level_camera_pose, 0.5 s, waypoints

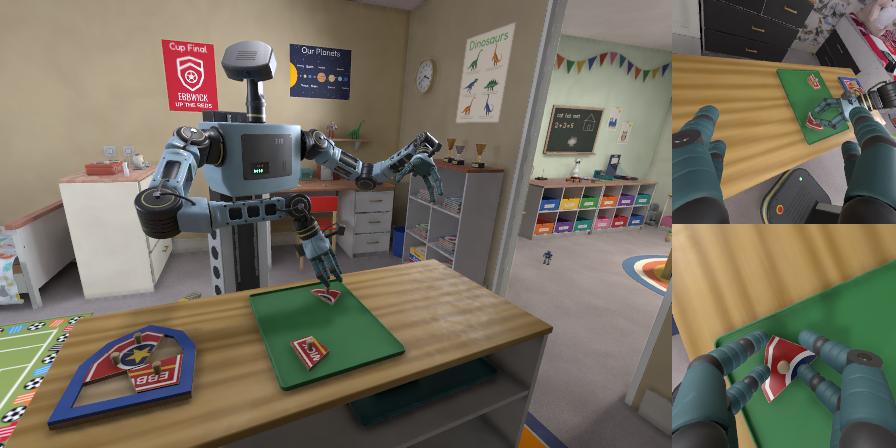R 3 395 789, 45 89 1, 2 0 -100, 26, tips 19 -21 131, 19 21 131, -19 21 131, -19 -21 131. L 264 169 978, -26 53 -81, -90 -44 0, 112, tips 19 66 131, 19 -66 131, -19 -66 131, -19 66 131. Base. Camera 1241, 1 30 96, 100 -3 0
R501599447545589501502500400026t500500500i500500500m500500500r500500500 L566542494474553419410456500112t500500500i500500500m500500500r500500500 B500500500

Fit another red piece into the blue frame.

R501606447545589501502500400015t500506500i500493500m500495499r500507500
